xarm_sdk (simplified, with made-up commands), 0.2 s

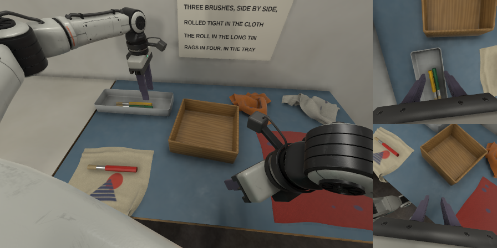R 353 -9 121, 21 27 -94, 78 -62 0, 39. L 578 412 105, 0 -1 -100, -94 -33 0, 60. Base. Head 25 48. Camera 141 33 524, 61 28 -74, 42 -91 0
right.set_servo_cartesian([353.0, -9.0, 121.3, 180.0, -20.0, 51.7])
right.set_gripper_position(257)
left.set_servo_cartesian([578.1, 412.5, 104.5, 179.9, -0.3, -70.6])
left.set_gripper_position(399)
base.move(0.0, 0.0, 0.0)
head.move(25.1, 48.0)

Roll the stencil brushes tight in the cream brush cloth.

right.set_servo_cartesian([353.0, -9.1, 121.2, 180.0, -20.0, 51.7])
left.set_servo_cartesian([576.7, 436.7, 93.6, 180.0, -0.2, -70.6])
head.move(25.3, 48.0)
